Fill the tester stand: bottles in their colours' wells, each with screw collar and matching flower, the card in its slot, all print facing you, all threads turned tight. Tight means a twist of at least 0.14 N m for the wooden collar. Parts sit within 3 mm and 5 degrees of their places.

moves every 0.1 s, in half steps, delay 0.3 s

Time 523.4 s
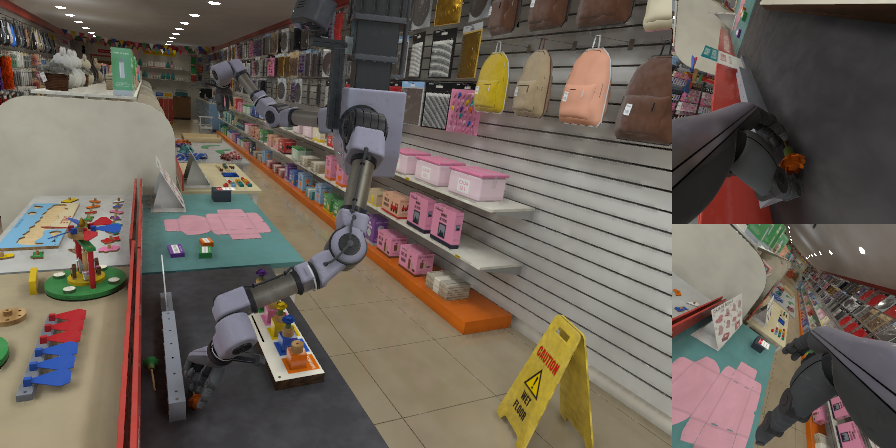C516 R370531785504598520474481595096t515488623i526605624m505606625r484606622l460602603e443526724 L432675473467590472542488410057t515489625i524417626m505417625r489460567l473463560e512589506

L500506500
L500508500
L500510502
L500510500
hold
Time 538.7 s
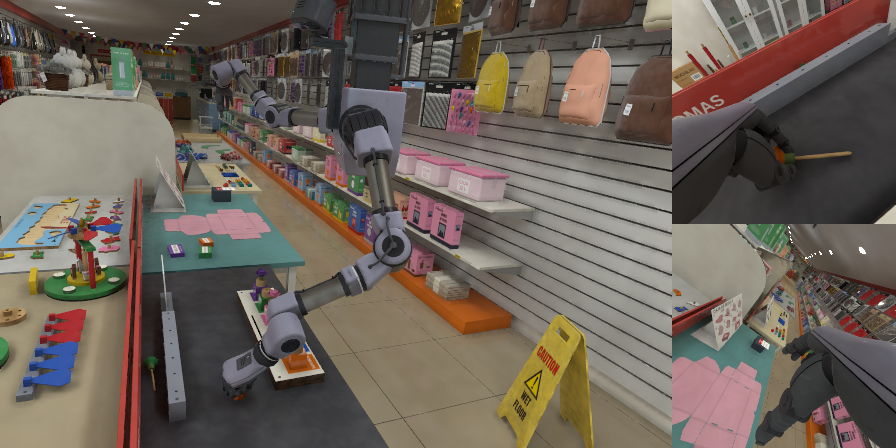C516 R370531785504598520474481595096t515488623i526605624m505606625r484606622l460602603e443526724 L453678485495597524597499523004t514469624i521444626m505456570r489460562l473462557e541589508

L511460505530476487500
L517460506549460479500
L524466510563444471500
L530470514571436464500
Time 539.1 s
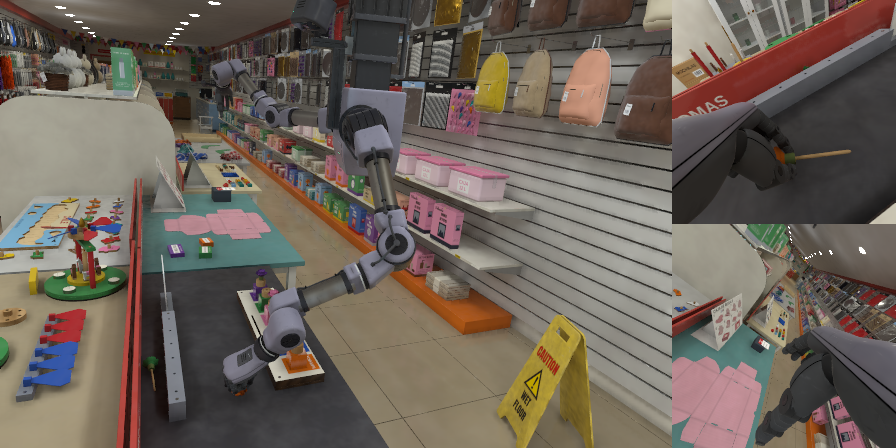C516 R370531785504598520474481595096t515488623i526605624m505606625r484606622l460602603e443526724 L454674485496596528596496527004t515470624i521444626m505456567r489459560l473462555e544586506

L531472516572434460500
L533472517568436457500
L532472518565436454500
L534472519564436450500
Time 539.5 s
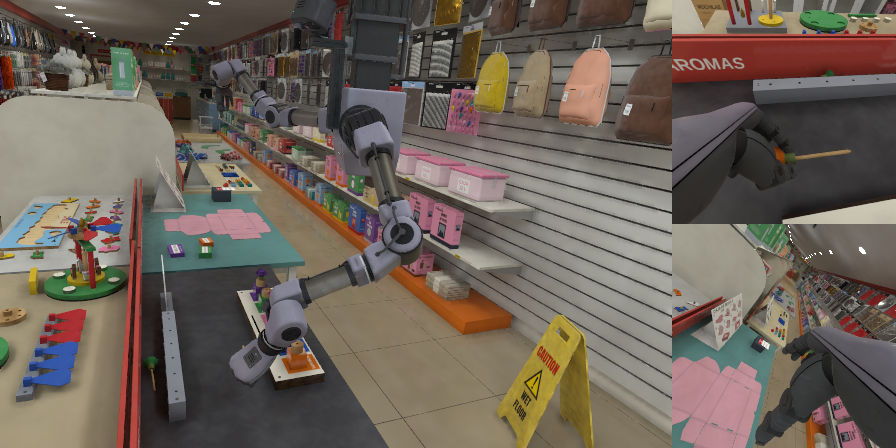C516 R370531785504598520474481595096t515488623i526605624m505606625r484606622l460602603e443526724 L459666489496576565576461552004t515470624i521444626m505456566r488459559l473461554e545578497

L535470523563436448500
L535470523559440445500
L537470526561440439500
L537468526559442437500
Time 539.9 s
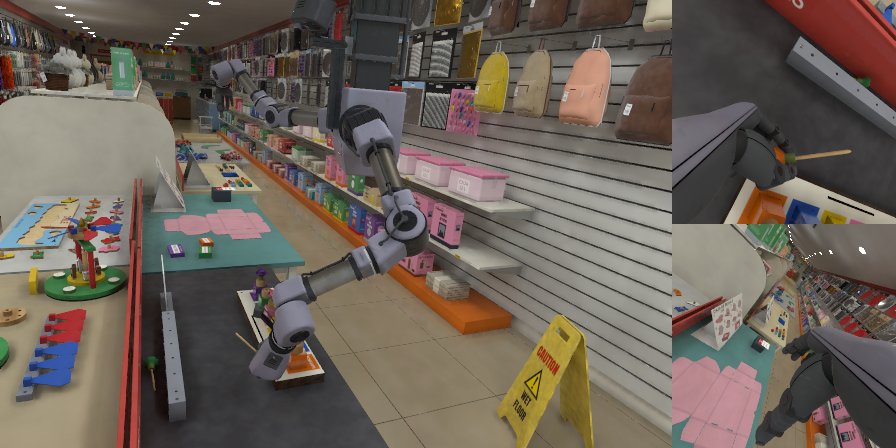C516 R370531785504598520474481595096t515488623i526605624m505606625r484606622l460602603e443526724 L465658494477541588528416547004t515470624i521444626m505456566r488459559l473461554e546569491

L537466526558446434500
L534464527556448432500
L534462527557452428500
L534462527555456427500
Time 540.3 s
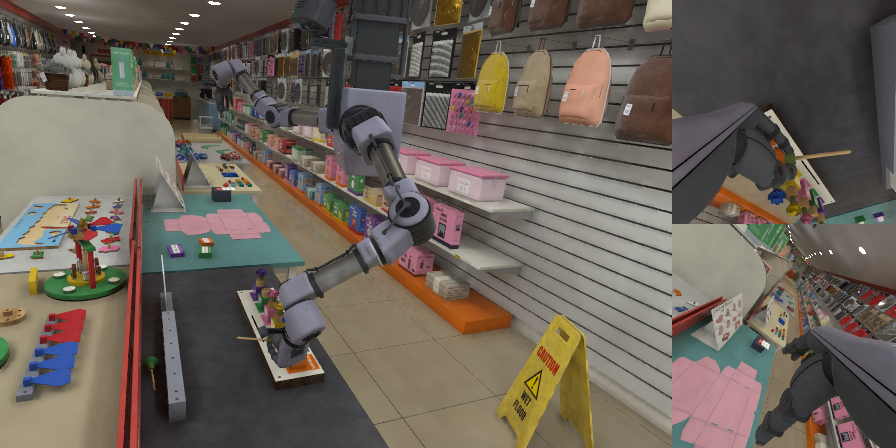C516 R370531785504598520474481595096t515488623i526605624m505606625r484606622l460602603e443526724 L472651499449519584474404506004t515469624i521444626m505456566r488459559l473461554e547561486

L534460527554460425500
L532458529555464421500
L531460526555470421500
L527468523549476428500
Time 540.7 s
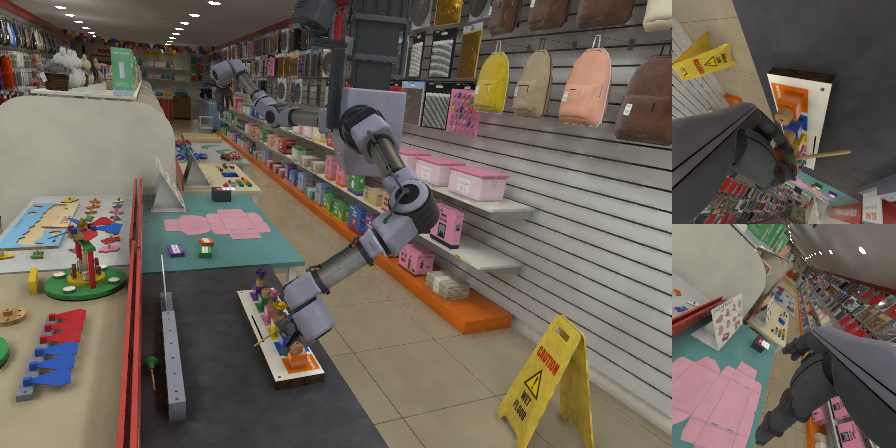C516 R370531785504598520474481595096t515488623i526605624m505606625r484606622l460602603e443526724 L479643505430520568437438453004t515469624i521444626m505456566r488459559l473461554e546553482

L524480518542482440500
L516494512528490462500
L506506508516494479500
L501508504
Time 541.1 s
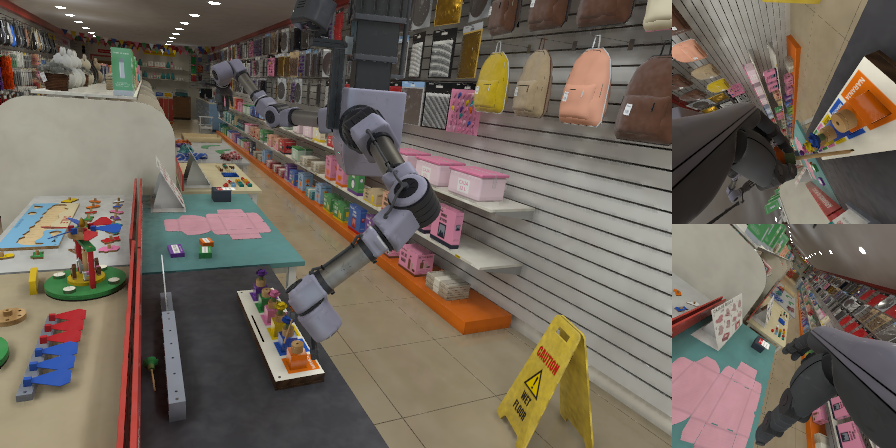C516 R370531785504598520474481595096t515488623i526605624m505606625r484606622l460602603e443526724 L485635510431537562434501425004t515469624i521444626m505456566r488459559l473461554e545551481

L500506500500500498500
hold
hold
hold
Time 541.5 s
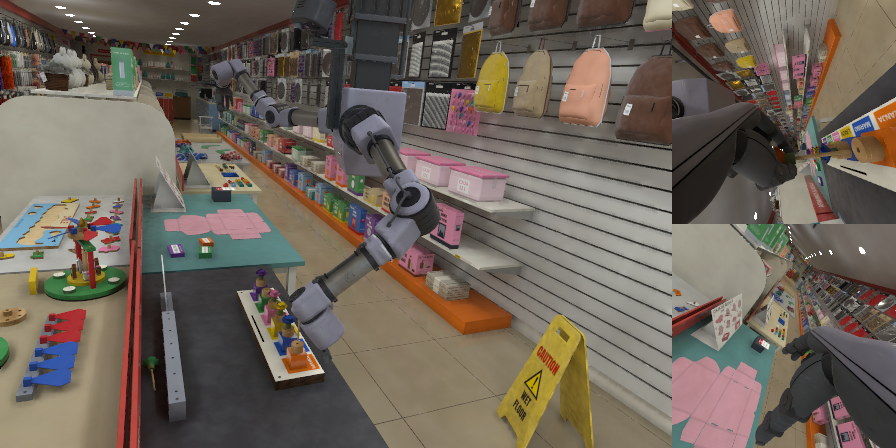C516 R370531785504598520474481595096t515488623i526605624m505606625r484606622l460602603e443526724 L488635512435541564441524423004t515469624i521444626m505456566r488459559l473461554e547556483

L500508500
L500516500502500500500
L500518500
L498516500
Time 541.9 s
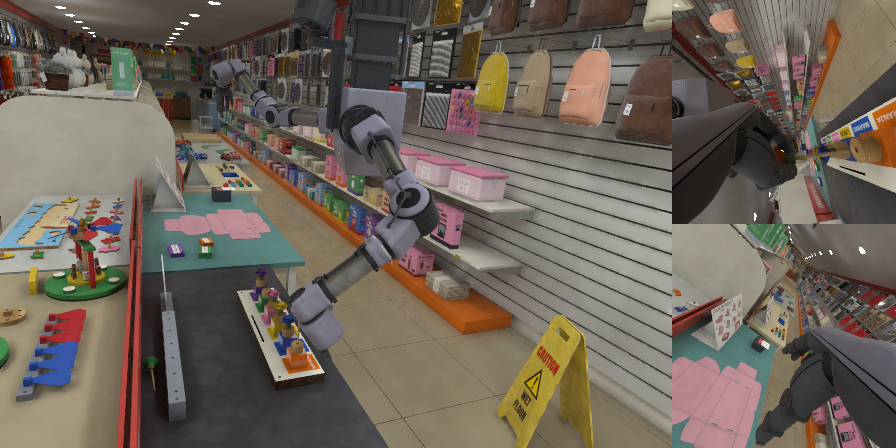C516 R370531785504598520474481595096t515488623i526605624m505606625r484606622l460602603e443526724 L488636512435542564440524423004t515469624i521444626m505456566r488459559l473461554e547556483

hold
hold
L502502500
hold
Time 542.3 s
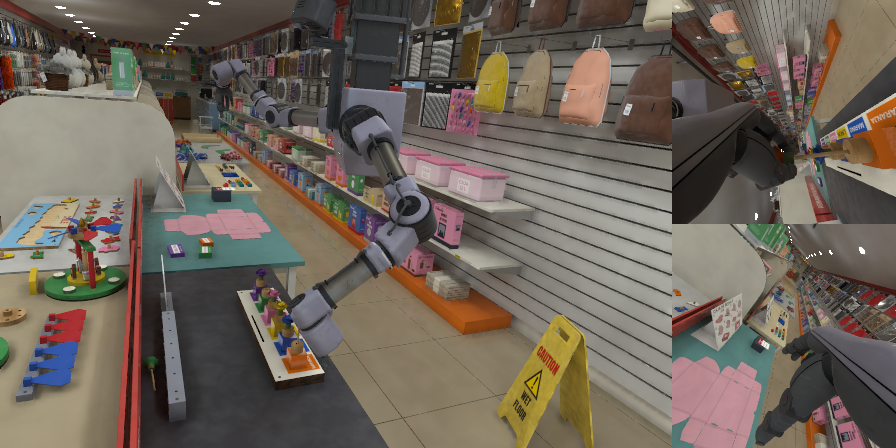C516 R370531785504598520474481595096t515488623i526605624m505606625r484606622l460602603e443526724 L487639512435541564440525424003t515469624i521445625m505456566r488459559l473461554e547561486

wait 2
L500498500t502494499
L500494500
L500488500i500504499
L500486500t501497499m500500501r500500501
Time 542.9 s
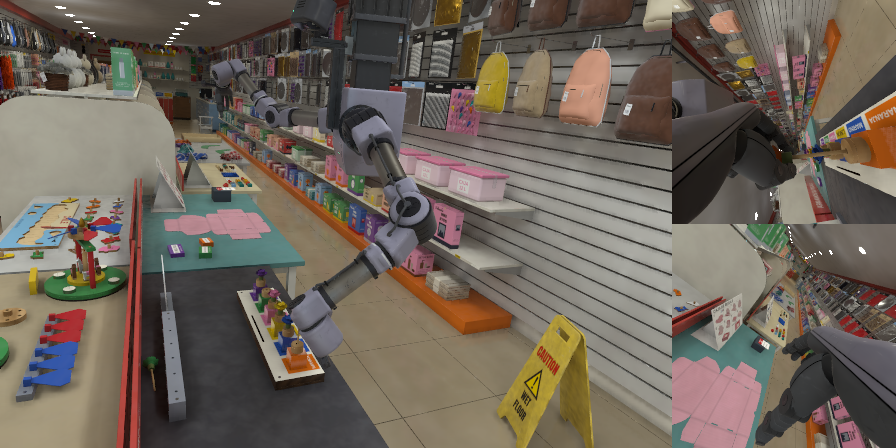C516 R370531785504598520474481595096t515488623i526605624m505606625r484606622l460602603e443526724 L487639512435541564440525424003t514469624i521445625m505456566r488459559l473461554e547561486

Lt500497499m500500502l500500501
L500496500i500504499
Lr500500501
hold
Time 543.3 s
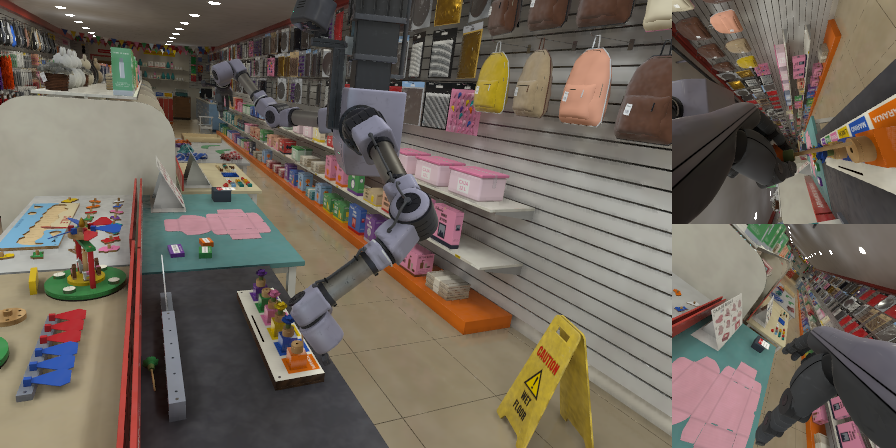C516 R370531785504598520474481595096t515488623i526605624m505606625r484606622l460602603e443526724 L487637512435541564440525424000t516466624i521446625m505456566r488459559l473461554e547559485

hold
L496504501495500505500
L494508500490500508500
L496510501490500506500
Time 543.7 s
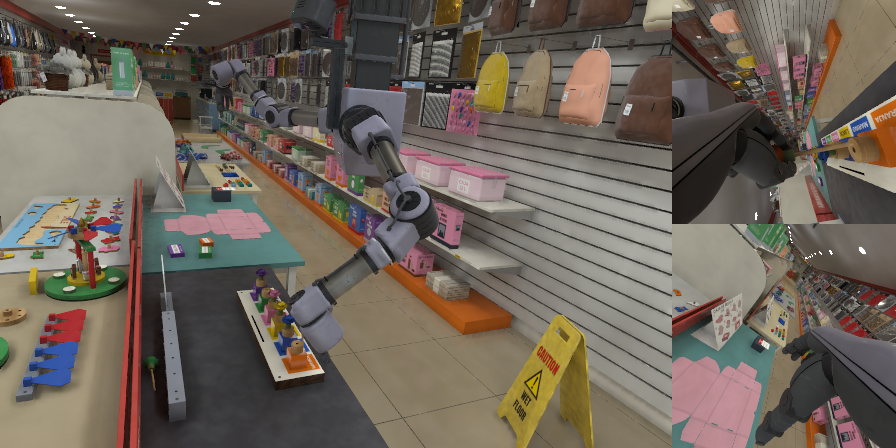C516 R370531785504598520474481595096t515488623i526605624m505606625r484606622l460602603e443526724 L487636512435541564440525424000t515467624i521446626m505456567r488459560l473461555e547558484

L498512501
hold
L500504500
L500500498
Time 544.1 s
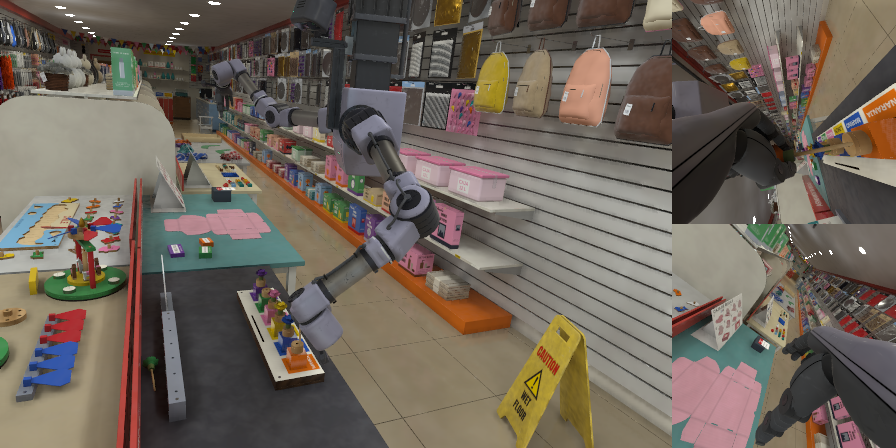C516 R370531785504598520474481595096t515488623i526605624m505606625r484606622l460602603e443526724 L486638512433542562440518422000t515467624i521446626m505456567r488459560l473461555e547557484

hold
hold
L500514500
L500528500
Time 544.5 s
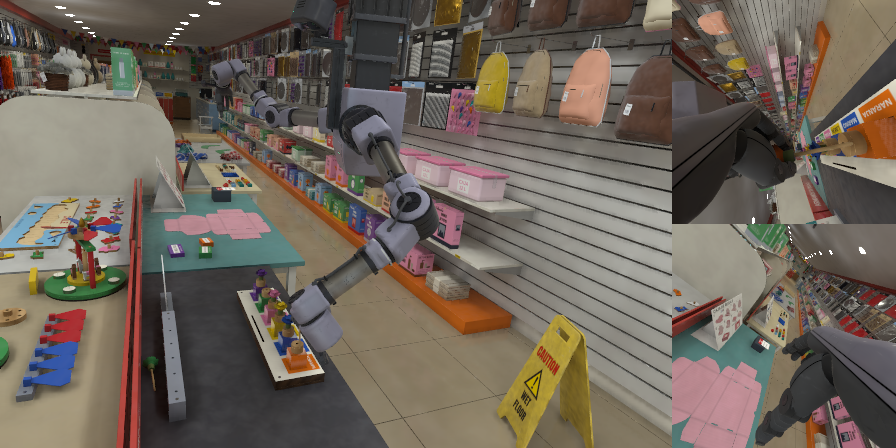C516 R370531785504598520474481595096t515488623i526605624m505606625r484606622l460602603e443526724 L486639512433542562440518422000t515467624i521446626m505456567r488459560l473461555e547558485

L500546502
L500556500
L500556500
L500548500t499495499
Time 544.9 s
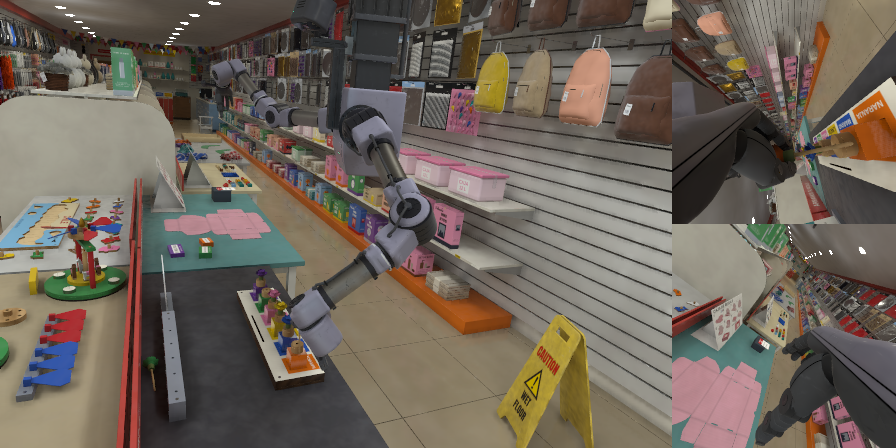C516 R370531785504598520474481595096t515488623i526605624m505606625r484606622l460602603e443526724 L486643512433542562439518422000t515467624i521446625m505456567r488459560l473461555e547562487

L500532500i500504499
L500518502t501497500i500504499r500500499
L500508500t501500500
Lt501499500
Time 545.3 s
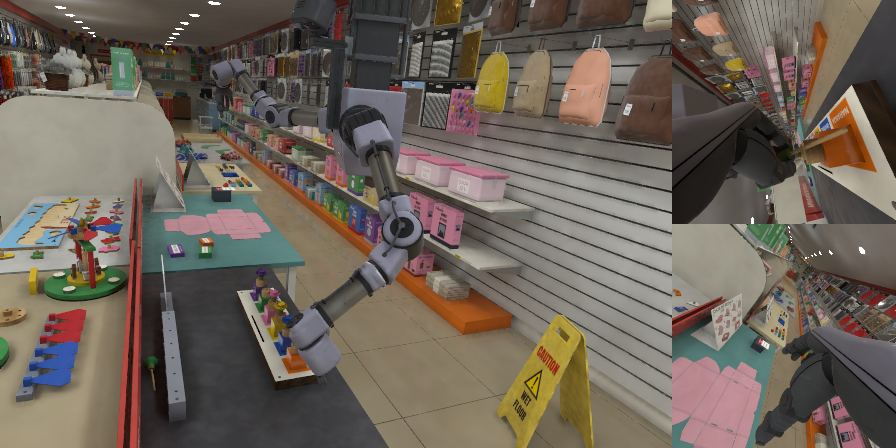C516 R370531785504598520474481595096t515488623i526605624m505606625r484606622l460602603e443526724 L486654512433542562440518422000t515464623i521449625m505456567r488459560l473461555e544575495

Lr500500501
L500500500
hold
L500502500t500499500i500501500r500500499
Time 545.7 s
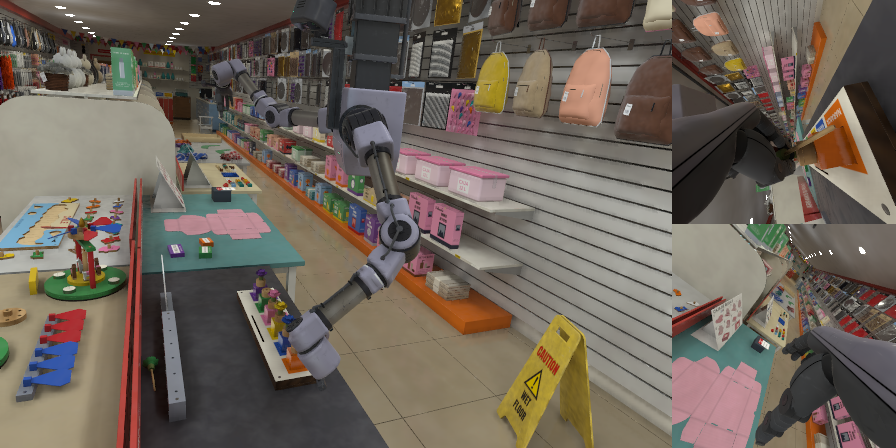C516 R370531785504598520474481595096t515488623i526605624m505606625r484606622l460602603e443526724 L486656512433542562440518422000t515464624i521450624m505456567r488459560l473461555e543577496

Lt500501500i500499500
hold
L500498498t500502500i500499500
L509496490i500498500
L519492482t500504500i501494500m500500502r500500502l500500501
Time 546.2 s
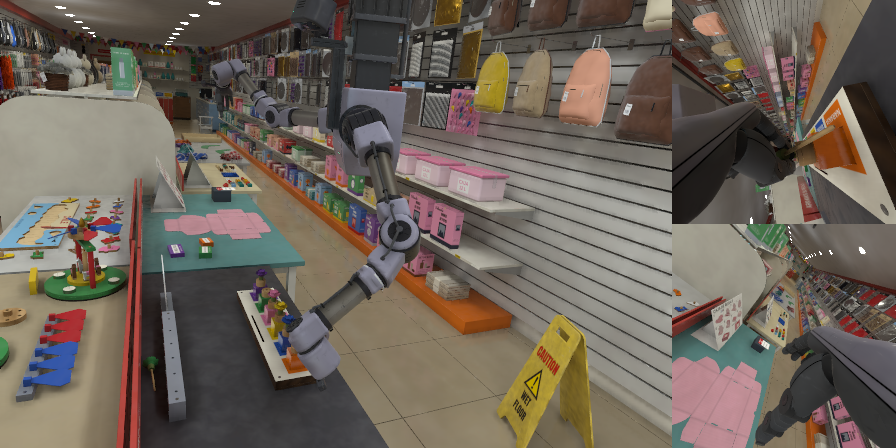C516 R370531785504598520474481595096t515488623i526605624m505606625r484606622l460602603e443526724 L486656512433542562440518422000t515464624i521450625m505456567r488459559l473461555e543577496

L532478473t500508501i501488501m500500504r500501504l500501503
L535462468t500511500i501486501m500500505r500501505l500501504
L533444469t500512500i501485501m500500504r500501504
L522438479t500512500i501487500m500500503r500500503l500500502
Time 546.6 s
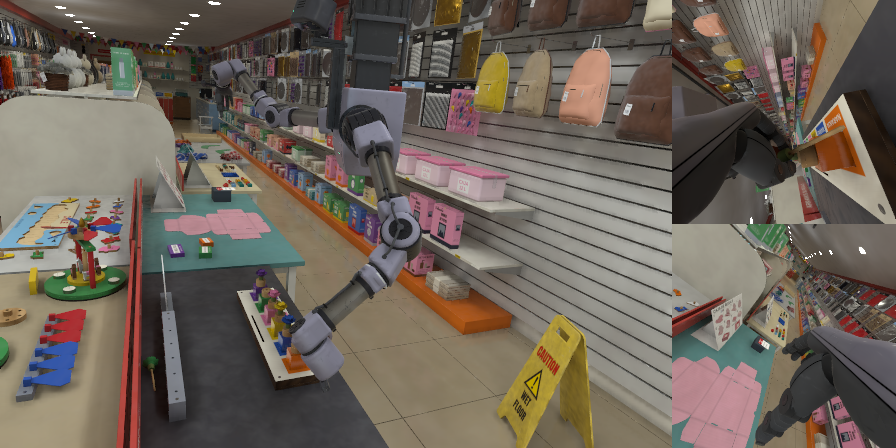C516 R370531785504598520474481595096t515488623i526605624m505606625r484606622l460602603e443526724 L489655509433542561440518422001t515467624i521446624m505456568r488459560l473462555e544576495

L513448491t500512500i501488500
L505464497t500512500i501488500r500500501l500500501
L502482499t500512500i501489500
L500494500t500509500i501491500
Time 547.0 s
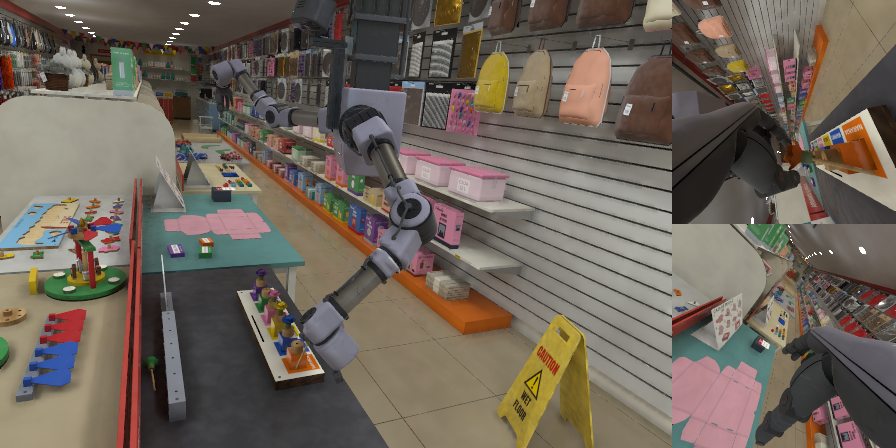C516 R370531784504598520474481595096t515488623i526605624m505606625r484606622l460602603e443526724 L495643504433543561440518422023t515481624i523429625m505457573r489460565l473462559e548562487

Lt500504500
hold
Lt500499500
hold
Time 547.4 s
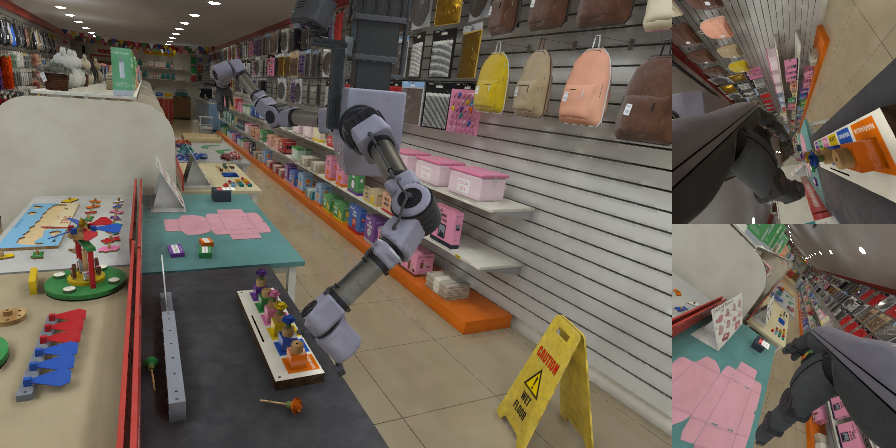C516 R370531785504598520474481595096t515488623i526605624m505606625r484606622l460602603e443526724 L495639503433542561440518422043t515494624i524416625m505457574r489460566l473462560e548556484

Lt500499500
hold
Lt500501500i500498500m500500502
Lt500506501i501493501m500498516
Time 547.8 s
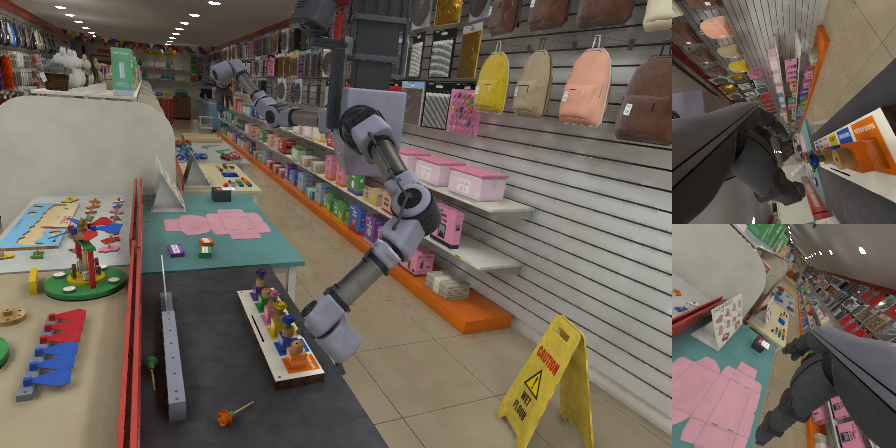C516 R370531785504598520474481595096t515488623i526605624m505606625r484606622l460602603e443526724 L495639503433542562440518422043t515493624i524415625m505457574r489460566l473462560e548556484

Lt500512501i501487501m500482538
Lt500516499i501487500m500451547
Lt500513498i501488498m500442534
Li501493498m500458514
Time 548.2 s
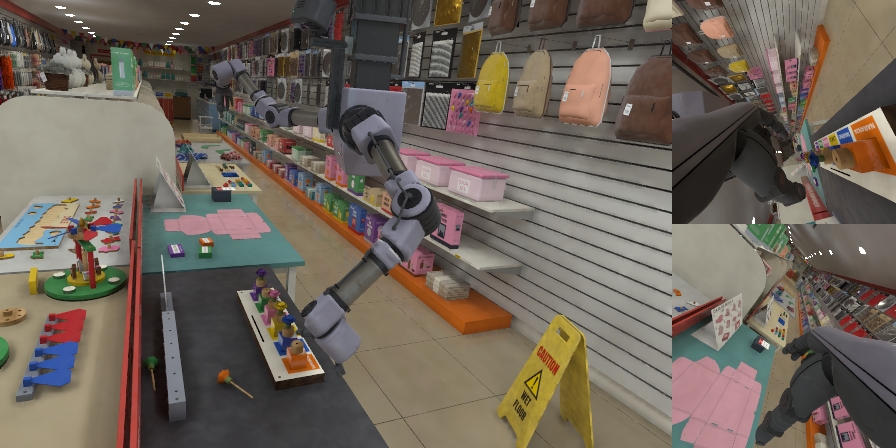C516 R370531785504598520474481595096t515488623i526605624m505606625r484606622l460602603e443526724 L495639503433542562440518422049t515497625i524410626m505457583r489460566l473462560e548556484

Lm500478501
Lm500491500
Li500499500m500495500
hold
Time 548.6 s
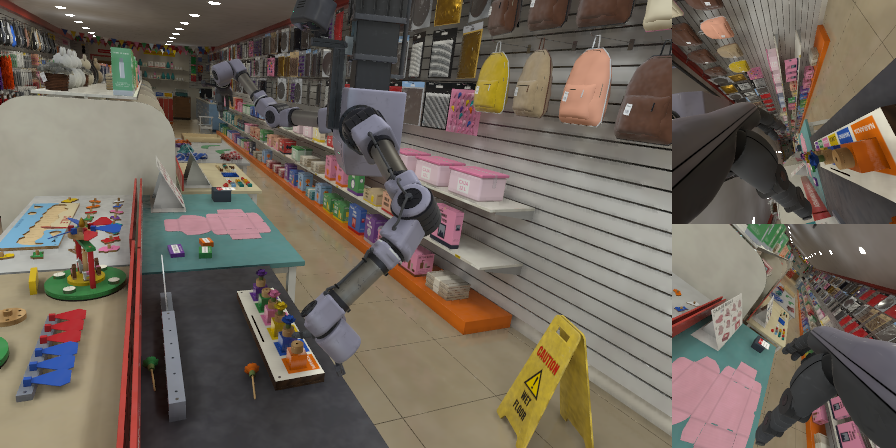C516 R370531785504598520474481595096t515488623i526605624m505606625r484606622l460602603e443526724 L495639503433542562440518422096t515511623i526396625m505400626r489460566l473462560e548556484

hold
hold
hold
hold
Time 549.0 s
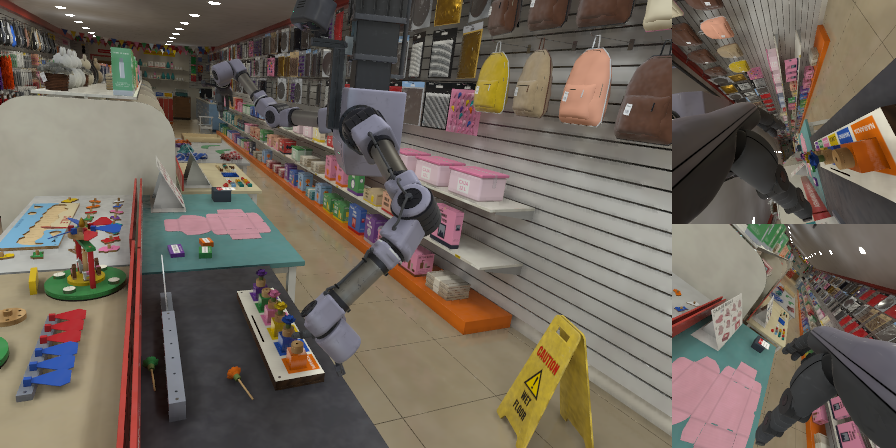C516 R370531785504598520474481595096t515488623i526605624m505606625r484606622l460602603e443526724 L495639503433542562440518422096t515512623i526395625m505394626r489460566l473462560e548556484

hold
hold
L497506495493512504500t500499501i500502501m500501500
L492514492481528510500t500496501i499506501m500505500
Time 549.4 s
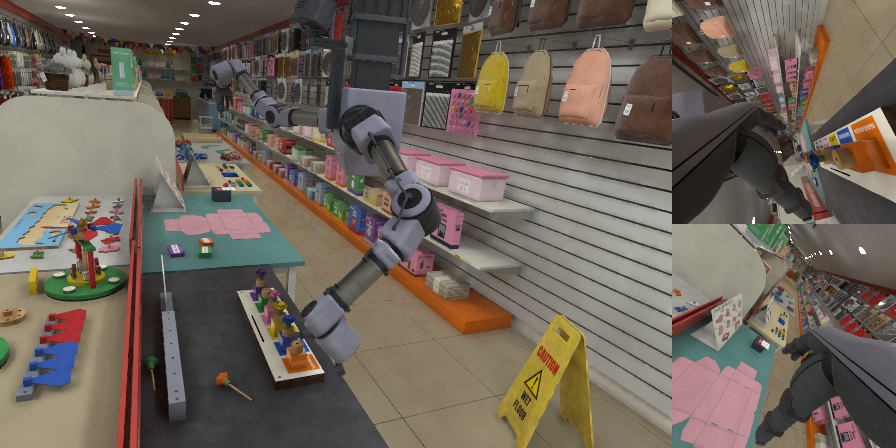C516 R370531785504598520474481595096t515488623i526605624m505606625r484606622l460602603e443526724 L495639503433542562440518422096t515512623i526395625m505394626r489460566l473462560e548556484

L480524489465548516500t500492502i499509501m500508500
L475532485451566521500t500489501i499510500m500511500
L471538482444578525500t500488501i499510500m500511500
L469540482441582529500t500491500i499510500m500511500
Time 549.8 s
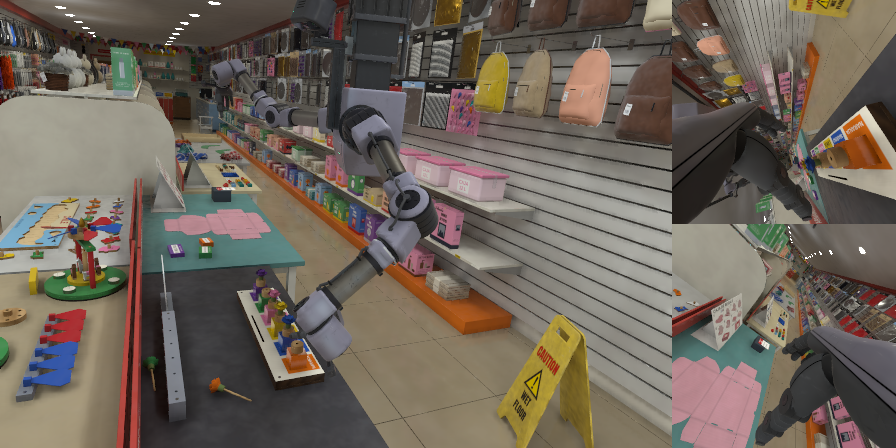C516 R370531785504598520474481595096t515488623i526605624m505606625r484606622l460602603e443526724 L495642502441545567428507431096t515510623i525400626m505397625r489460566l473462560e546557484

L471538484441580529500i499510500m500511500
L472536487444574525500t500498498m500510500
L479526493458556518500t500496499i500502499m500505500
L486518497472536514500t500492500i500502500m500503500
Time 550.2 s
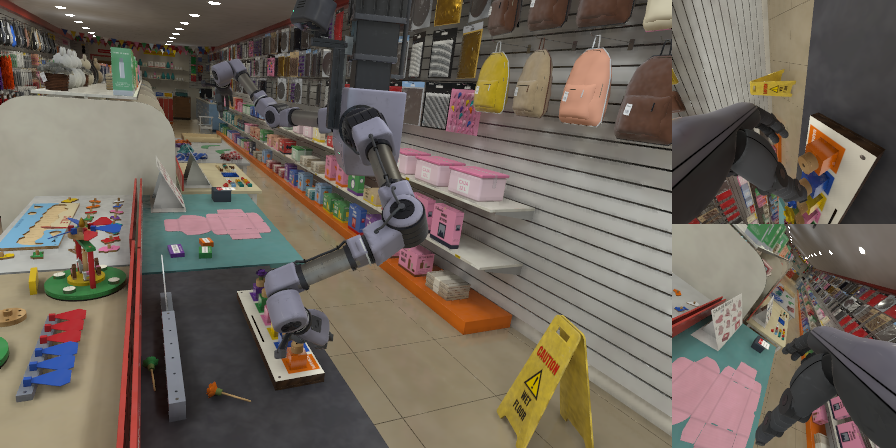C516 R370531785504598520474481595096t515488623i526605624m505606625r484606622l460602603e443526724 L490651499470565570405472486070t515496626i524413626m505410625r489460566l473462560e543563486

L495510497484518506500t500496500i500501500
Lt500496500
Lt500498500i500502500m500503500
L500500500t500495500i500503500m500504500r500500497l500500498
